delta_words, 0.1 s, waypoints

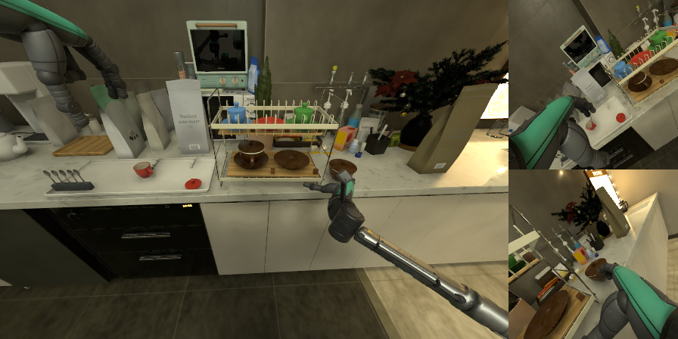R 236 363 447, -31 32 89, 94 -3 34, 96, tips 15 -26 114, 21 120 115, 4 120 116, -13 121 113, -28 116 93. L -247 72 282, 0 98 17, 0 17 -98, 76, tips 15 -1 125, 24 -92 125, 7 -92 125, -10 -40 66, -21 -39 60. Base. Head 0 30. Camera 470, 0 59 81, 100 0 0

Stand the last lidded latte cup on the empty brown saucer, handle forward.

R right 78 down 16 away 16 tipaway 1 cw 1t500500500i500500499m500500500r500500500l500501499 L right 0 tipaway 0 open 1t500501500i500500500m500500500r500500499l501500499 B500500500 E503504
